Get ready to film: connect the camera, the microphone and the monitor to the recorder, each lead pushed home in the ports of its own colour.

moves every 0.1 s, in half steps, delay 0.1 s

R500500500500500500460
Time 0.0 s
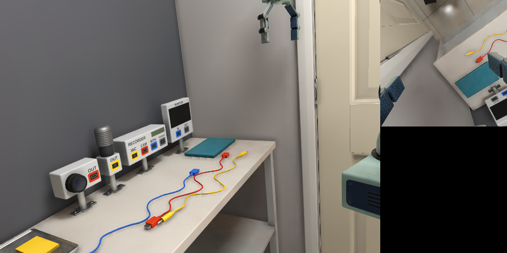C513 R570492493500600500420500440138e602437412

R494504499500502500460
R486510496502506500460
R473522492502514502460
R457534487504522503460
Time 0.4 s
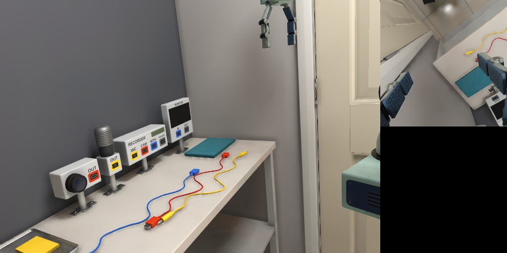C513 R567495492500600501417500444099e602436411

R440546482506526503460
R426554478506526503460
R421560475506526503467
R419564477506526503500
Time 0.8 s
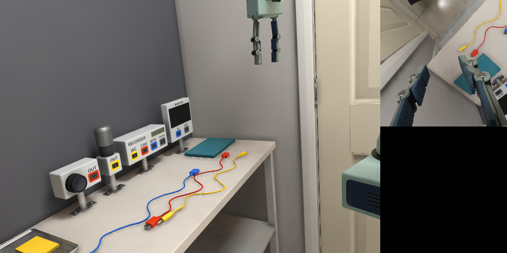C513 R552506488499600505408501462041e601436410

R417564477506526503500
R419562477506528503500
R417564475506528503500
R417564475506528503500
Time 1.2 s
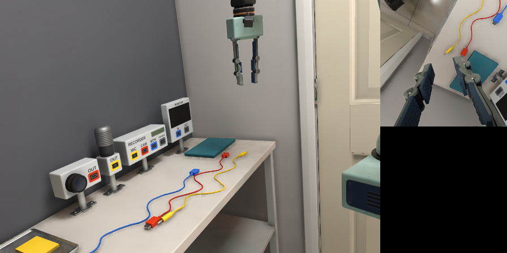C513 R534520482499600509402501482037e595437412

R417564475506526503500
R419562477506526501500
R417564475506526501500
R417564475506528501500
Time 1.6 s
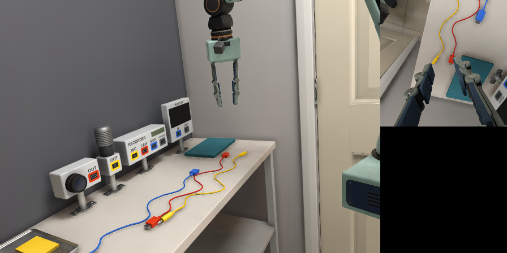C513 R516534477501599514400501501037e583441416

R419566475506528501500
R422566480506526501500
R426572478506526501500
R432576479506526501500
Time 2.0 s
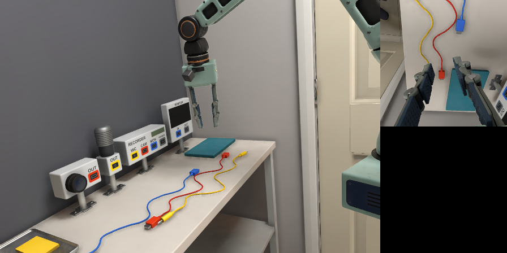C513 R499549471505598517402501522037e567448418

R446576483506526501500
R457572489506526501500
R469562491506526499500
R477552492506522499500
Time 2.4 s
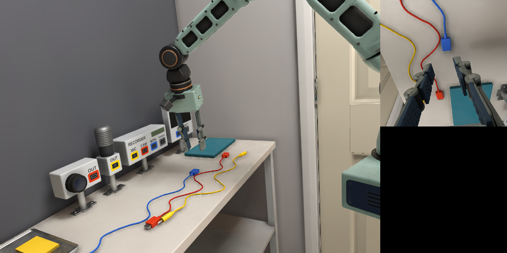C513 R490565468510597520409501541037e553457418

R483538495504516501500
R490524498502510500500
R494512499502506500500
hold
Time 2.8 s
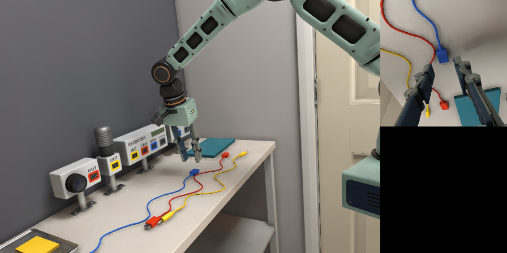C513 R487571468512597521413500549037e548462417

R500500500
hold
R500500500500500500491
R500504500
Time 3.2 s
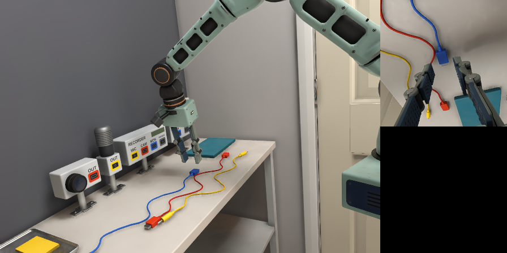C513 R487571468512597521413500550037e548462417

R502512502
R504522503
R504532503498502500500
R504534501
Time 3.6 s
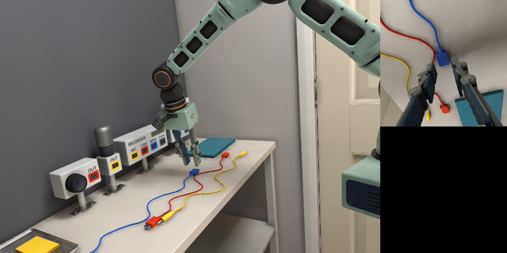C513 R487576468512597521413500550028e546463418

R502528500
R500520500
R498514500
hold
